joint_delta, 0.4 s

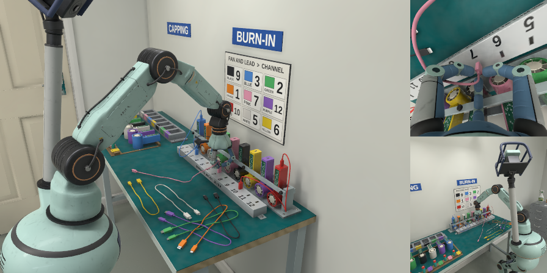R joints -13 34 88 -6 49 -14, 518 113 62, -1 -4 -100, 86 50 -3, 16, tips 0 -17 133, 14 8 132, -13 7 132. Torso joints 208. Base. Camera -131 -939 683, 45 81 -37, 87 -49 -1

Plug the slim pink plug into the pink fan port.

R493477500500522505508t500497500i504502501m496503501 B500500500
